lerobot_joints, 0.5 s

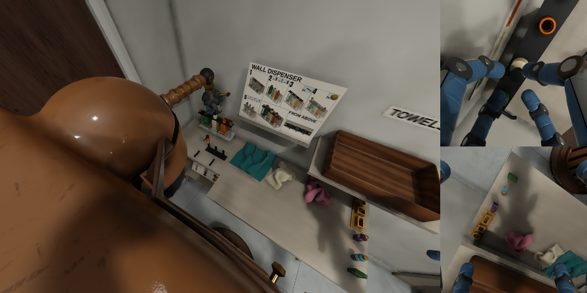R joints 83 74 -70 127 88 -115 -49, 487 -454 469, 0 0 -100, 0 100 0, 195, tips 0 -110 179, 109 0 179, 0 109 179, -109 0 179. L joints 82 64 -81 87 61 -85 86, 653 681 253, 21 5 -98, -7 -100 -6, 39, tips 0 30 179, 30 0 179, 0 -29 178, -30 0 179. Torso joints 510. Base. Head 45 53. Camera 87 53 946, 42 42 -80, 71 -70 0
{"right_j1.pos": 82.8, "right_j2.pos": 73.8, "right_j3.pos": -70.0, "right_j4.pos": 126.7, "right_j5.pos": 88.2, "right_j6.pos": -115.4, "right_j7.pos": -49.4, "right_grip.pos": 100, "right_thumb_x.pos": 0.0, "right_thumb_y.pos": -109.6, "right_thumb_z.pos": 178.9, "right_index_x.pos": 109.4, "right_index_y.pos": -0.1, "right_index_z.pos": 179.0, "right_middle_x.pos": 0.1, "right_middle_y.pos": 109.4, "right_middle_z.pos": 179.0, "right_ring_x.pos": -109.4, "right_ring_y.pos": -0.1, "right_ring_z.pos": 179.0, "left_j1.pos": 82.0, "left_j2.pos": 64.2, "left_j3.pos": -80.6, "left_j4.pos": 86.7, "left_j5.pos": 60.7, "left_j6.pos": -84.7, "left_j7.pos": 86.3, "left_grip.pos": 20, "left_thumb_x.pos": 0.0, "left_thumb_y.pos": 29.7, "left_thumb_z.pos": 178.8, "left_index_x.pos": 29.8, "left_index_y.pos": 0.3, "left_index_z.pos": 179.1, "left_middle_x.pos": -0.1, "left_middle_y.pos": -29.3, "left_middle_z.pos": 178.3, "left_ring_x.pos": -29.5, "left_ring_y.pos": 0.0, "left_ring_z.pos": 179.2, "t1.pos": 509.9, "forward.pos": 0.0, "left.pos": 0.0, "turn_left.pos": 0.0, "pan.pos": 45.2, "tilt.pos": 53.3}

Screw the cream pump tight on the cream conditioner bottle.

{"right_j1.pos": 82.9, "right_j2.pos": 73.6, "right_j3.pos": -70.3, "right_j4.pos": 126.8, "right_j5.pos": 88.0, "right_j6.pos": -115.3, "right_j7.pos": -49.5, "right_grip.pos": 100, "right_thumb_x.pos": 0.0, "right_thumb_y.pos": -109.6, "right_thumb_z.pos": 178.9, "right_index_x.pos": 109.3, "right_index_y.pos": -0.1, "right_index_z.pos": 179.0, "right_middle_x.pos": 0.1, "right_middle_y.pos": 109.3, "right_middle_z.pos": 179.0, "right_ring_x.pos": -109.3, "right_ring_y.pos": -0.1, "right_ring_z.pos": 179.0, "left_j1.pos": 81.8, "left_j2.pos": 61.3, "left_j3.pos": -82.0, "left_j4.pos": 84.4, "left_j5.pos": 57.9, "left_j6.pos": -81.8, "left_j7.pos": 90.6, "left_grip.pos": 20, "left_thumb_x.pos": 0.0, "left_thumb_y.pos": 29.8, "left_thumb_z.pos": 178.8, "left_index_x.pos": 29.9, "left_index_y.pos": 0.3, "left_index_z.pos": 179.1, "left_middle_x.pos": -0.1, "left_middle_y.pos": -29.6, "left_middle_z.pos": 178.4, "left_ring_x.pos": -29.0, "left_ring_y.pos": 0.0, "left_ring_z.pos": 179.0, "t1.pos": 511.8, "forward.pos": -0.1, "left.pos": 0.1, "turn_left.pos": 0.0, "pan.pos": 45.2, "tilt.pos": 53.3}
